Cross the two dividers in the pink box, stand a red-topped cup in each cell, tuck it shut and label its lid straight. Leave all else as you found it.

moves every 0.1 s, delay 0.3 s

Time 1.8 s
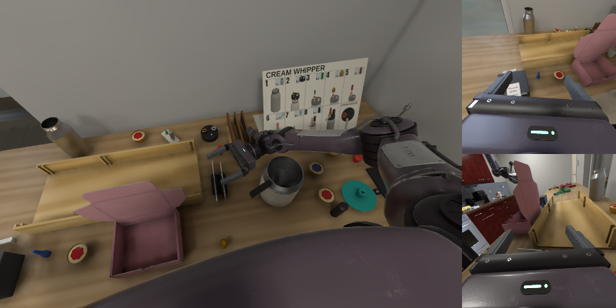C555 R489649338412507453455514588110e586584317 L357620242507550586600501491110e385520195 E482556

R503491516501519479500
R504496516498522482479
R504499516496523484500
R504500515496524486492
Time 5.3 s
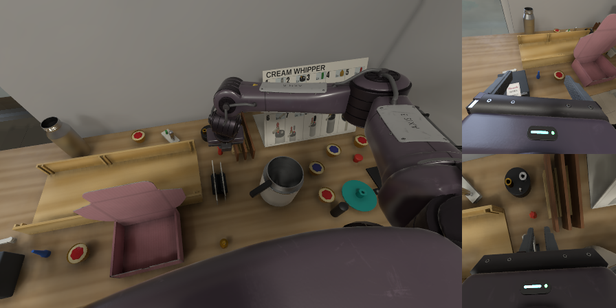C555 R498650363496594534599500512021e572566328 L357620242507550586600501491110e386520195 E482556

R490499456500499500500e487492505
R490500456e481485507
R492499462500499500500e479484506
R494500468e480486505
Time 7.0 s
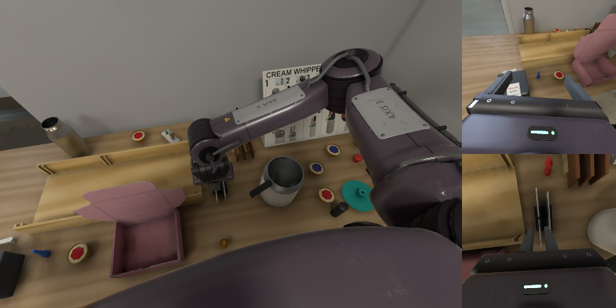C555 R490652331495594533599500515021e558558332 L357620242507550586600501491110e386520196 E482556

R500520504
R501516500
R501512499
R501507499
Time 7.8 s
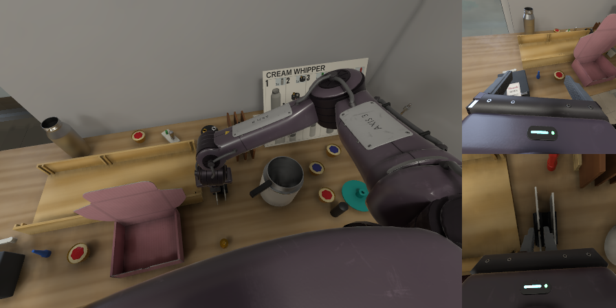C555 R489669336495594534599500516018e556567330 L357620242507550586600501491110e386520196 E482556

hold
hold
R501499499500500500497
hold
R501500500500500501497
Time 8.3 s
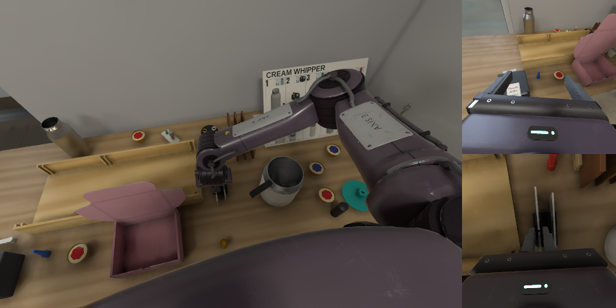C555 R489669337495594534599500516015e556567330 L357620242507550586600501491110e386520196 E482556

R501500500
R502500499500500500497
R501499499
R501499499500500500497
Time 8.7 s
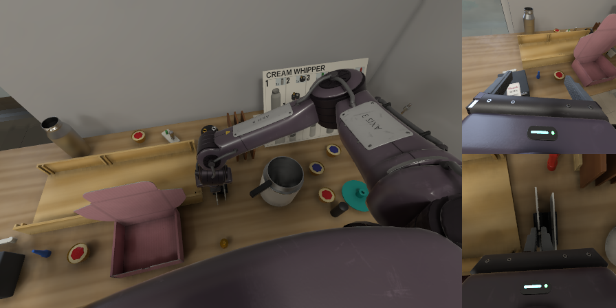C555 R489669337494594534599500516009e557567330 L357620242507550586600501491110e386520196 E482556

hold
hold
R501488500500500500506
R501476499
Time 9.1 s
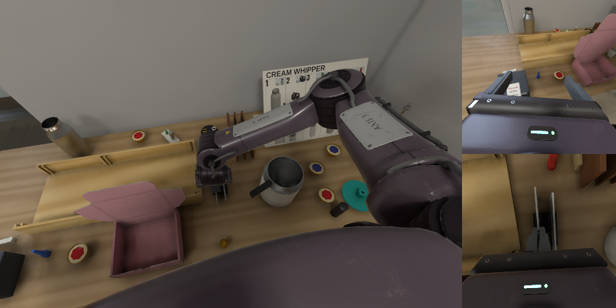C555 R489669336495594534599500516003e557567330 L357620242507550586600501491110e386520196 E482556

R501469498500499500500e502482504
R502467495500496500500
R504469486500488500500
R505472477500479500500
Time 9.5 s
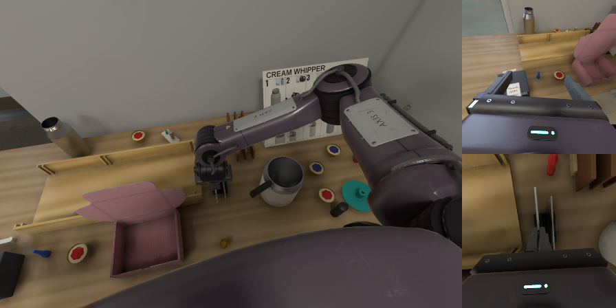C555 R489664336494594534599500516003e558564330 L357620242507550586600501491110e386520195 E482556

R506476472500475500500
R506481471500473500500
R506487470500473500500
R507492470500473500500
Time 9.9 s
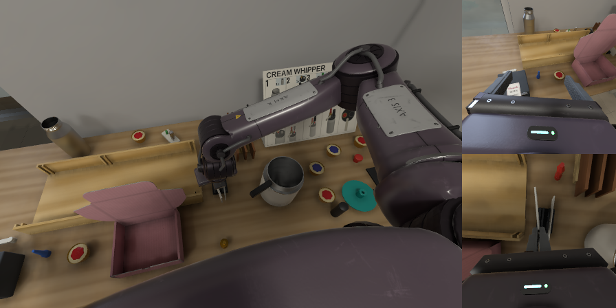C555 R490649329487594532592500539003e563556331 L357620242507550586600501491110e386520195 E482556

R507497470499473500500
R506501471499474500500e515497497
R506503473500476500500
R506504477500480500500
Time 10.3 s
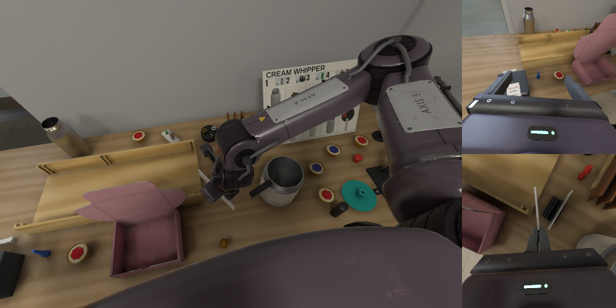C555 R493644316475594524568500573003e572552331 L357620242507550586600501491110e386520196 E482556

R505503482500485500500
R504502488500489500500
R502501494500494500500
hold
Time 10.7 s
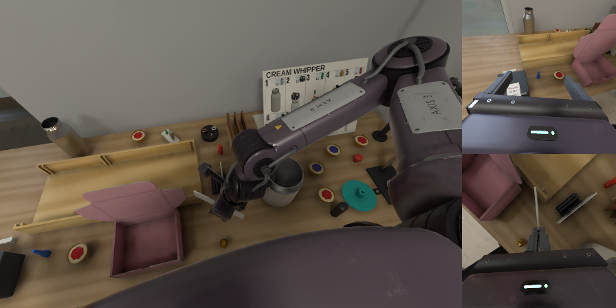C555 R495646305469594514540500591003e578552329 L357620242507550586600501491110e386520196 E482556

hold
hold
B498499504
B491498517
B482495534
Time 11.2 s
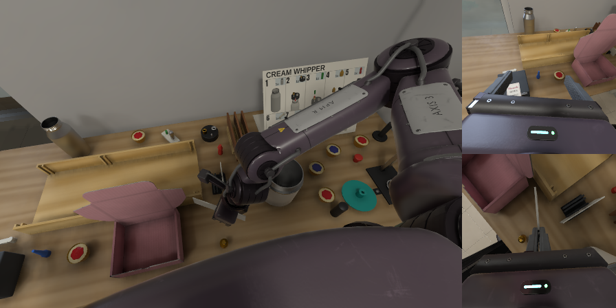C555 R495646303468594512533500594003e579552329 L357620242507550586600501491110e386520196 E482556

B475493549
B470491560
B467490564
R502500500 B468490562
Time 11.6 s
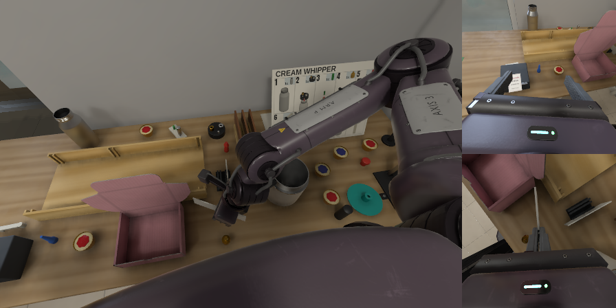C556 R496646302468594511533500594003e581552326 L357620241507550586600501491110e385519197 E482556

B473491553
B480493542
B488496526
hold
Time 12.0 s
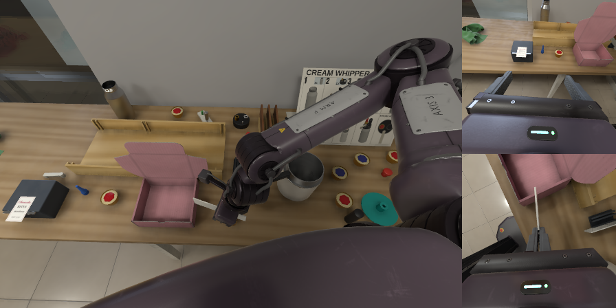C555 R496646303468594512533499594003e579552330 L357620243507549587600501491110e386520197 E482556

hold
hold
hold
R502499497500500501500
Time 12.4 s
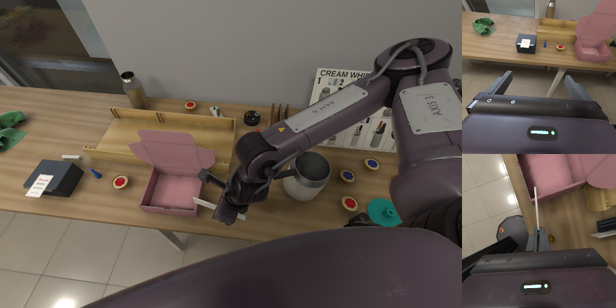C555 R495646304468594512533499594003e578552330 L356620243507550587600501491110e385520196 E482556

hold
R503499498
hold
hold
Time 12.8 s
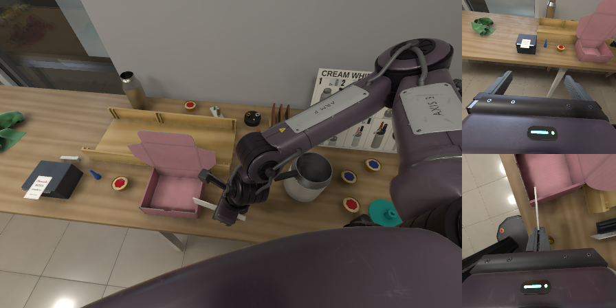C555 R495646303468594511533500594003e580552328 L357620242507550586600501491110e386520195 E482556

hold
R486501507500497500500
R470503514500494500500
R458505520500493500500
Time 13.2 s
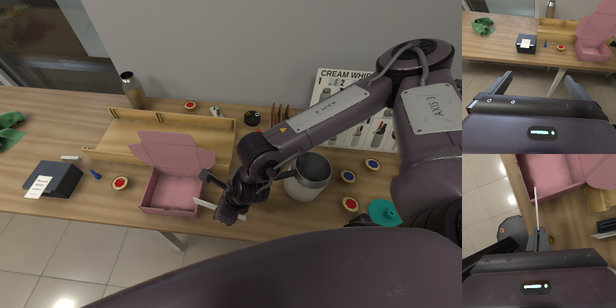C555 R495646303468594511533500594003e580552328 L357620242507550586600501491110e386520196 E482556

R452505524500492500500
R451505525500491501500
R454504523500491501500
R461503520501493501500
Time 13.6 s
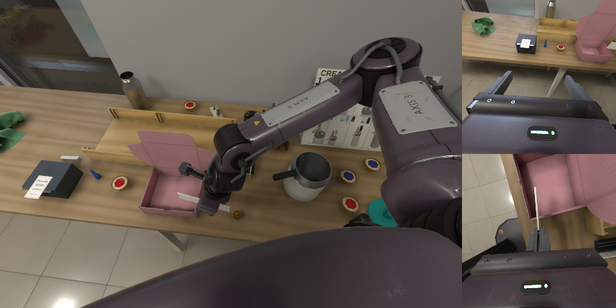C555 R483648309467594509526500596003e569553331 L357620242507550586600501491110e385520196 E482556

R468503516501494501500
R477502511500496501500
R484501508500497500500
R492500504
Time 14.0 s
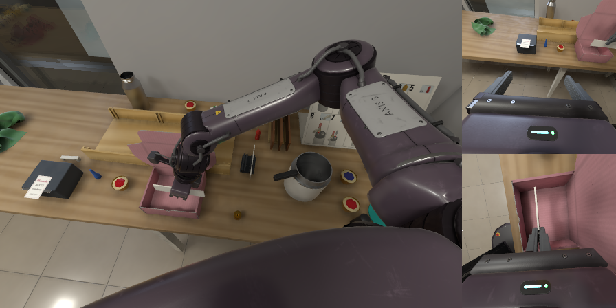C555 R461650320466594504513500599003e554555332 L357620242507550586600501491110e386520195 E482556

hold
hold
hold
hold
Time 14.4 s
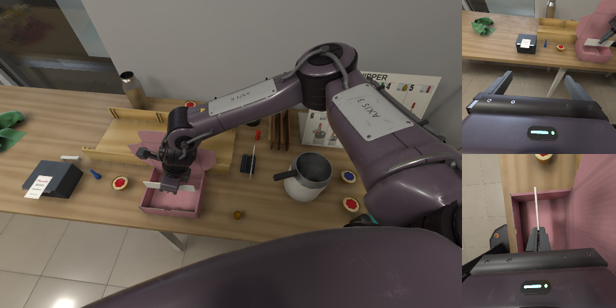C555 R455651323466594503509500600003e546555331 L357620242507550586600501491110e386519196 E482556

R503507504
R504515508
R503521506500500501500e495510498
R502525504e495510498
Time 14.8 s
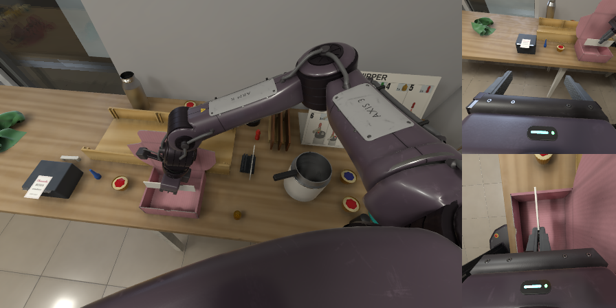C555 R455651323466594503509500600003e546556331 L357620242507550586600501491110e386519196 E482556

R502526501
R502525499
R501520499
R501513499500500500511
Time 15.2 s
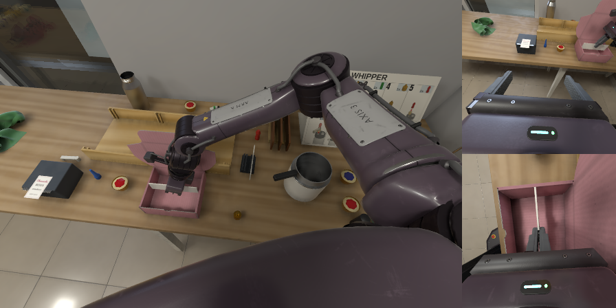C555 R456662326466594503509500600003e546559330 L357620242507550586600501491110e386519195 E482556

R501506500
hold
hold
hold
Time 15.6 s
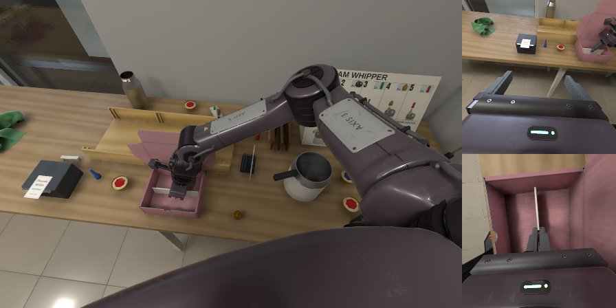C555 R455669326466594503509500600003e544564329 L357620242507550586600501491110e386519196 E482556

hold
hold
R502499499
hold
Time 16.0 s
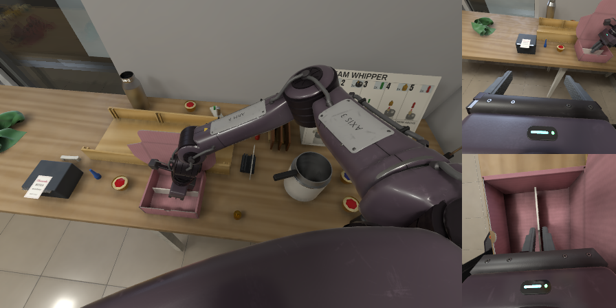C555 R455670326466594503509500600014e543565329 L357620242507550586600501491110e386519196 E482556

hold
hold
R501487499 L508504514497499500500
R502474499500501500500 L516511529494498500494
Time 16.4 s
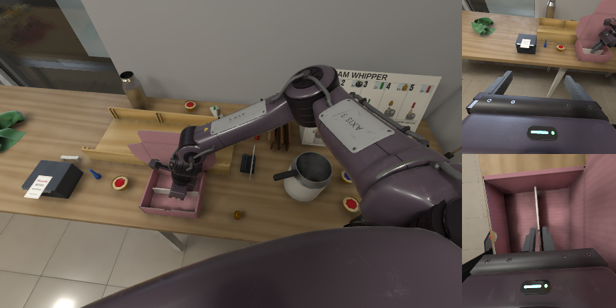C555 R456670326466594503509500600014e544565329 L357620242507550586600501491110e386519196 E482556

R510468498500507500500 L522515540491498500500
R519470494500513500504 L525516545490498500491
R528477491500520500500 L526517546489498500500
R535486488500526500506 L526517545489498500496
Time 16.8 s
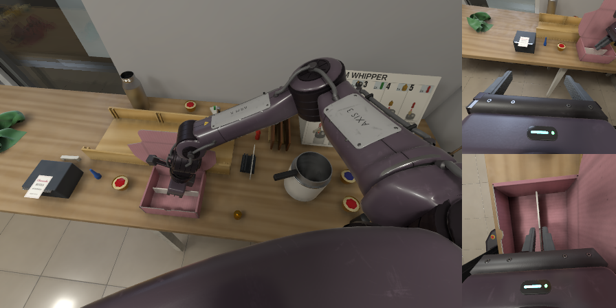C555 R456662326466594504511500599014e545562330 L361624251506555583600500493110e387516198 E482556

R538490488500529500500 L526517545489497501500
R539491490500529500500 L525518545489497500497
R540493495500529500500 L525518546489498500500
R540494500500529499500 L525517546489498500496
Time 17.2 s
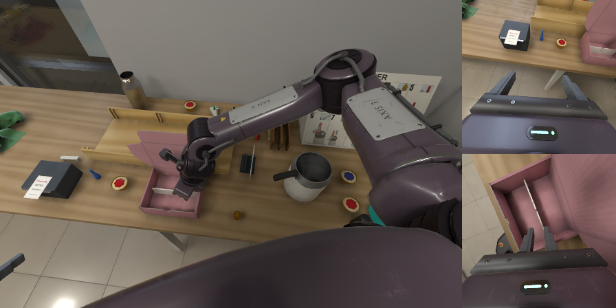C555 R467654322468594513538500592020e556558331 L371631270504566575600499496097e387512203 E482556

R537496506500526500500e514498498 L523515541490498500500
R533497510500523500503 L520513536491498500500
R530498510500520500500 L518510532492498501497
R524498510500516500500 L512507524494498501500
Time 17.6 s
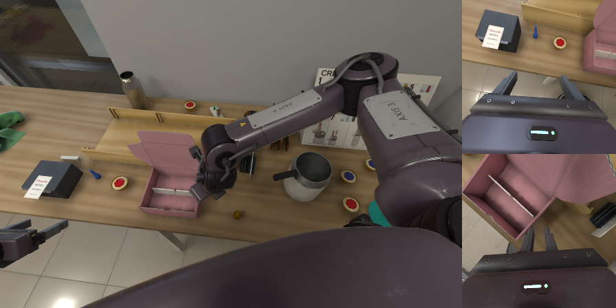C555 R486650321478594527577500563020e565559331 L382640293501579562600499500090e382521206 E482556

R520499510500513499500 L508505516496498500500e506584486
R518499510500512499500 L509505514496499500500e511576498
R518500510500511500500 L512506517496500500500e511562513
R521501514500513500500 L514508522495499500496
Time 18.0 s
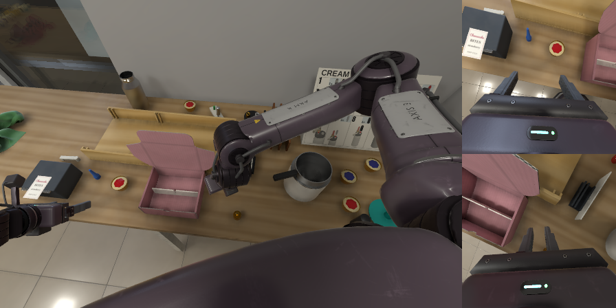C556 R497650325486594532592501539023e572558329 L388645306499585553600499504087e377548202 E482556

R531501522500519500500 L518511531493498500500
R537500527500524500500 L522513538491498500500
R536500526500522500500 L522512536491499500500
R529500521500518500500 L518509529493499500497
